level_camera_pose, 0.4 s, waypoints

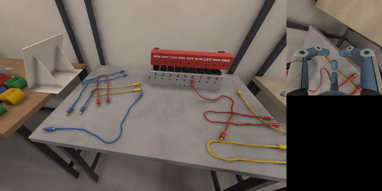R 689 351 432, 10 78 62, -12 63 -77, 28, tips 0 -22 133, 19 11 133, -19 11 132. Base. Camera 1318, 0 66 75, 100 0 0
R672588358510578562488563423028t500500500i500500500m500500500 B500500500

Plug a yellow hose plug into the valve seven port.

B513561499
